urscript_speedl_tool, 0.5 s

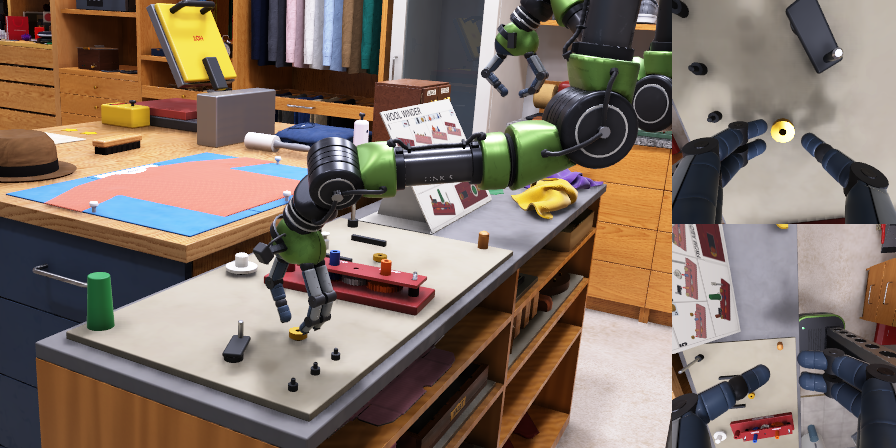R 384 156 1628, 5 100 -3, 88 -5 -47, 25, tips 0 -22 129, 12 21 131, -12 21 131. L -36 434 1044, 3 100 -3, -72 4 69, 36, tips 0 27 146, 12 -26 146, -12 -26 147. Base. Camera 480, 1 27 96, 100 -5 0

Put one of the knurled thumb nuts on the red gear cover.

speedl(in_tool([0.000, 0.000, 0.000, 0.00, 0.00, 0.00]), a=5) # right
rq_move(204) # right
set_thumb([0.000, 0.000, 0.000]) # right
set_index([0.000, 0.000, 0.000]) # right
set_middle([0.000, 0.000, 0.000]) # right
speedl(in_tool([0.000, 0.000, 0.027, 0.00, 0.00, 0.00]), a=5) # left
rq_move(183) # left
set_thumb([0.000, 0.000, 0.000]) # left
set_index([0.000, 0.000, 0.000]) # left
set_middle([0.000, 0.000, 0.000]) # left
set_base([0.000, 0.000, 0.000])
